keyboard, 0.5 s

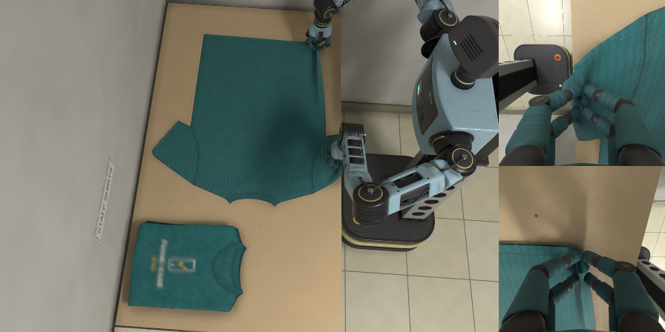R 286 1620 1192, 0 100 0, 100 0 -7, 0, tips 19 -9 129, 19 8 129, -19 9 129, -19 -8 129. L 338 1616 693, 0 100 0, -100 0 7, 0, tips 19 9 129, 19 -6 128, -19 -8 129, -19 8 129. Base. Camera 1651, 1 92 38, 100 -1 0

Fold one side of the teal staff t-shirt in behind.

R> d37 r1 s3 x1 L> d36 r3 s3
